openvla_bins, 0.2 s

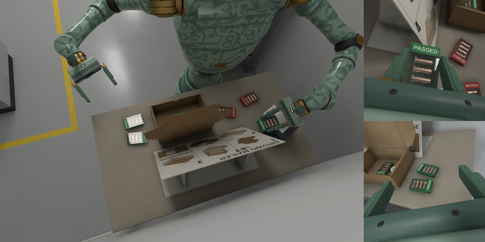R -311 -117 855, 58 80 12, -75 59 -29, 110. L 346 10 904, -77 43 48, -30 -90 33, 51. Base. Camera 946, 6 -36 -93

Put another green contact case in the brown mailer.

128 128 128 128 128 128 255 107 97 138 128 128 128 96 128 128 128
